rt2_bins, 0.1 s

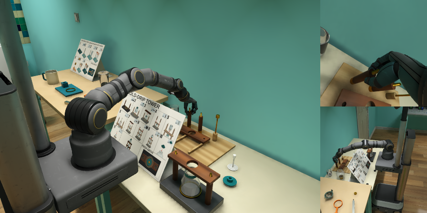R 699 118 107, 0 0 -100, 97 -26 0, 16, tips 12 23 105, 18 52 106, 3 50 105. Base. Camera -191 -627 708, 60 67 -44, 74 -67 -1

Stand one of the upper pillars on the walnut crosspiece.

0 128 128 130 128 128 128 255 128 128 128 128 127 127 128 127 128 128 128 128
